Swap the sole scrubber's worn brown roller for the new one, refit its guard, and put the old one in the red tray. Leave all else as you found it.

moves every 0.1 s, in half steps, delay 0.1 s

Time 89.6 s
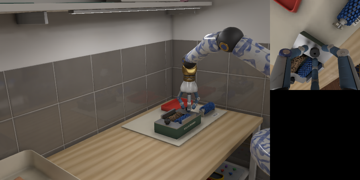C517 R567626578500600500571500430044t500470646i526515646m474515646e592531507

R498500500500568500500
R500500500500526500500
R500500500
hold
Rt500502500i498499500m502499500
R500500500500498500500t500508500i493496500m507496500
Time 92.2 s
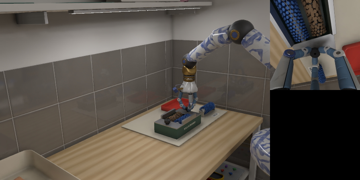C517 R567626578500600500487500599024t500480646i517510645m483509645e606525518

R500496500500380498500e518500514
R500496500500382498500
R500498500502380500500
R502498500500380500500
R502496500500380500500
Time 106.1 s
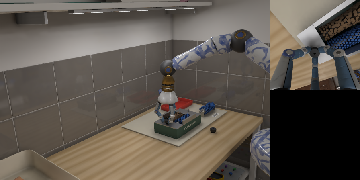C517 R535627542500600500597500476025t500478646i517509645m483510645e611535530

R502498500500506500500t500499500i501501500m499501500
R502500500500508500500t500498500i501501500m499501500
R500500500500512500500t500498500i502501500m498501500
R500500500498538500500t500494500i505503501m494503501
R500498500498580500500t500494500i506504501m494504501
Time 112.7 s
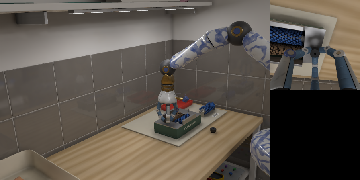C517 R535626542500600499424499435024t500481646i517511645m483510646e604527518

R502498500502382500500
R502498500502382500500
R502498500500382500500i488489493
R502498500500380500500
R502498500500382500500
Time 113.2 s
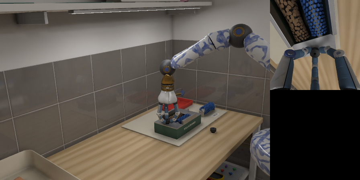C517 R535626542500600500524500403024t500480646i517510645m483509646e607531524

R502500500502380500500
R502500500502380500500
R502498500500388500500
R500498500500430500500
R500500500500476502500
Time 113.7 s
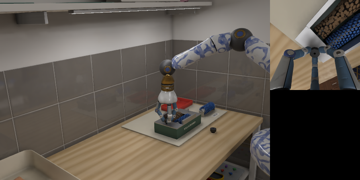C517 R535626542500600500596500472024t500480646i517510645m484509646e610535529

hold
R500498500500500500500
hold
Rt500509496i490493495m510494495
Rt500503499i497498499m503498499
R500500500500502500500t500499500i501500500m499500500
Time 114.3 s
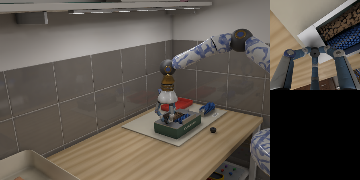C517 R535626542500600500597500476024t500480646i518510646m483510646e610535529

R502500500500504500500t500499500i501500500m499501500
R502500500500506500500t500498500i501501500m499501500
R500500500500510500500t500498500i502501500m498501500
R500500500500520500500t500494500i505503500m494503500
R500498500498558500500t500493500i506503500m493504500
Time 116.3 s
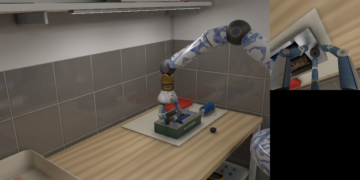C517 R535626542500600500405500532043t500470646i526515646m475515646e599525510

R500498500498620500500
R500500500500620500500
R500500500500618500500
R500500500498620500500
R500500500498618500500
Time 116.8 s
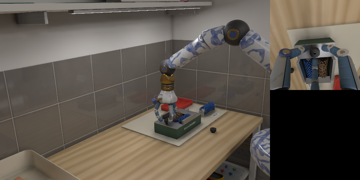C517 R535626543500600500499500600043t500470646i526515646m475515646e594524502

R500500500500618500500
R500500500500618500500
R502500500498618500500
R502498500498618500500
R500498500500620500500
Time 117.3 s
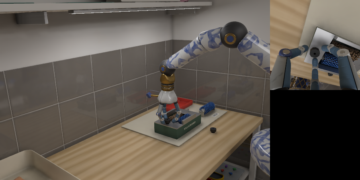C517 R535626543500600499583501555044t500470646i526515646m475515646e590525496

R500500500500620500500
R500500500500620500500
R500500500498620500500
R500500500498612500500
R500500500500570500500
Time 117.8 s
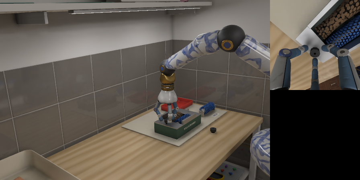C517 R535626543500600499586500449044t500470646i526515646m475515646e586528489

hold
R502500500500504500500
hold
Rt500502500i499499500m501499500
R500498500500498500500t500508500i494497500m506496500
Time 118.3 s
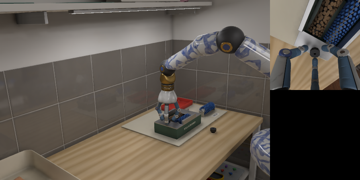C517 R535626543500600500574500433043t500470646i526514646m475515646e584529488

Rt500511500i491495500m509495500
R500500500500496500500t500510500i490495500m509495500
R500500500500494500500t500502499i497498499m503498499
R500500500500490500500t500505497i494497497m506496497
R500500500500478500500t500510495i489494494m512493493
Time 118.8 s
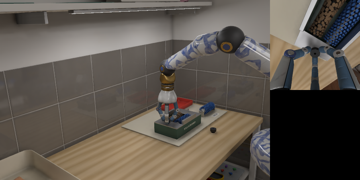C517 R535626543500600500577500436026t500479646i518510646m482510646e584529488

R500500500502442500500t500512495i487492493m514492492
R500498500502404500500t500512495m516492492
R502498500502384500500m515493493
R502498500500382500500i488491493
R502498501500380500500
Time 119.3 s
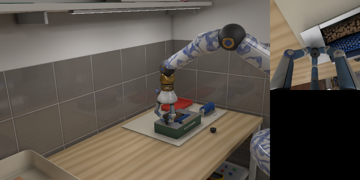C517 R535626543500600500600500504024t500480646i517510645m482509645e587527491

R500498502502380500500
R500498502502380500500
R502498501502382500500
R502498501500380500500
R500498502500380500500
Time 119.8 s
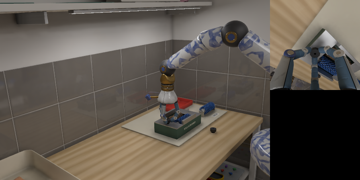C517 R535626542500600500531500595023t500480646i517510645m483509645e593524499

R500498502502380500500
R500498502502382500500
R500498502502380500500
R500498502500382500500
R500498502500382500500
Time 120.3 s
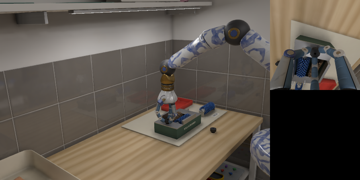C517 R535626542500600500428500569023t500480646i517510645m483509645e597524507

R500498502502382500500
R500498502502382500500
R500498500500380500500
R500498500500380500500
R500498500502382500500
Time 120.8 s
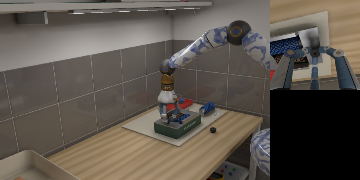C517 R535626543500600500406500466023t500480646i517510645m483509645e601526514

R500498500502382501500
R500498500500382500500
R500498500500380500500
R502498500500382500500
R502498500502380500500
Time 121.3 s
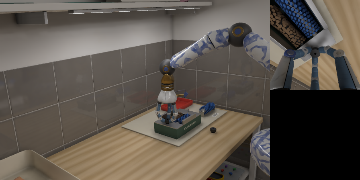C517 R535626543500600500489500401024t500480646i517510645m483509646e605528520

R502498500502382500500
R502498500500382500500i488490493m515494492
R502498500500382500500
R502498500500382500500
R502498500500390500500
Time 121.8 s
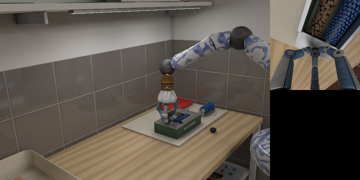C517 R535626543500600500584500446023t500480646i517509645m483509645e609533527

R502498501500430500500
hold
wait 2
Rt500506498i494496497m508497497
R502498501500504500500t500501500i499500500m501500500
Rt500499500i501500500m499500500
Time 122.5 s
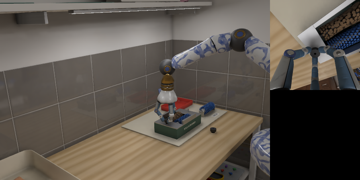C517 R535626543500600500597500474024t500480646i517509645m483510646e610534528

R502500500500506500500t500499500i502501500m499501500
R502500500500512500500t500498499m499501499
R502500500500522500500t500498500i502501500m498502500
R500500500500558500500t500493499i506504500m494504500
R500500500500598500500t500493501i506504501
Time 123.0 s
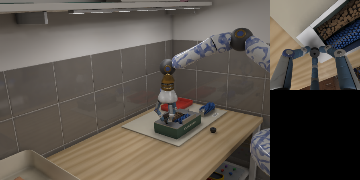C517 R535626543500600500592500460031t500476646i520511646m480511646e609533527

R500500498498618500500
R500498500498620500500e489486482
R500498500498620500500m499501501
R500498500500618500500i501501500
R500500500500618498500
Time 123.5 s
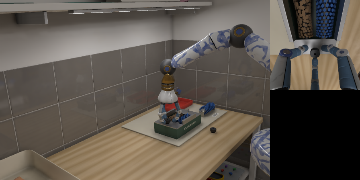C517 R535626543499600500519500402043t500470647i525514646m475515646e607529523

R500500500498620500500
R500500500498620500500
R500498498498620500500
R500498500498620500500
R500500500498620500500
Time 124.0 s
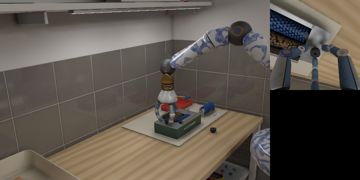C517 R535626543500600500420499440044t500470647i526515646m474515647e603526515

R500500500498618499500
R500498500500618498500
R500498500500618500500
R500498500500618500500
R500500500498620500500
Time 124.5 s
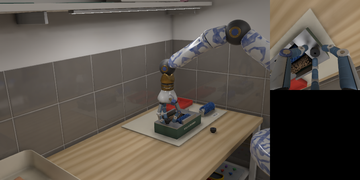C517 R535626543500600500411500545044t500470647i526515646m474515647e598524508

R500500500498618500500
R500500500500618500500
R500500500500620500500
R500500500500620500500
R502500500498620500500
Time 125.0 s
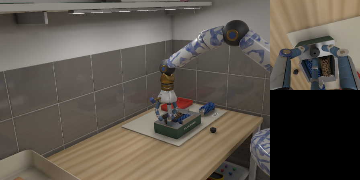C517 R535626543500600500501500600044t500470647i526515646m474515647e593524501

R502500500499620502500
R500498500500620500500
R500498500500618500500
R500500498500620500500
R500500500500620500500
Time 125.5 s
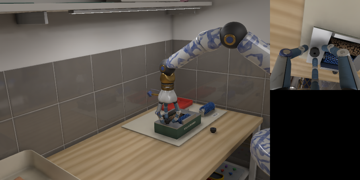C517 R535626543500600500594500533044t500470647i526515646m474515647e588526493

R500500500498620500500
R500500498498620500500
R500500500500612500500
R500500500500570500500
hold
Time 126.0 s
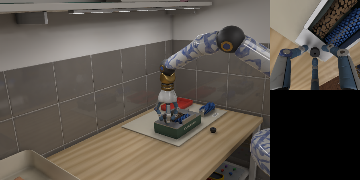C517 R535626543500600500575500434044t500470647i526515646m474515647e584529487

hold
hold
Rt500504499i498499500m503498499
R500500500500498500500t500509499i493496500m508495499
R500500500500496500500t500512500i490494500m511494500
R500500500500494500500t500505500i495497500m504498500
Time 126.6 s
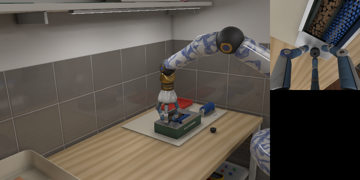C517 R535626543500600500573500431038t500474646i524514646m477513646e584529487

R500498500500490500500t500503499i495497498m505497498
R500498500500478500500t500506497i492496496m509494495
R500500500502442500500t500508496i491495495m511494494
R500498502502402500500t500508497i490493495m511494495
R500498502500384500500t500508497m512494495
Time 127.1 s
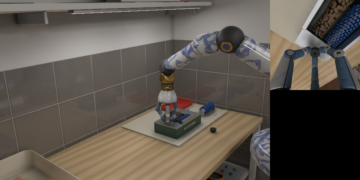C517 R535626543500600500591500459024t500481646i517511646m482510646e586528489

R500498502500382500500t500510496i489491494m513493494
R500498500502382500500t500511496i488491494m515492493
R500498500502380500500t500512495i487490493m516492492
R500498500500382500500
R500498502500380500500
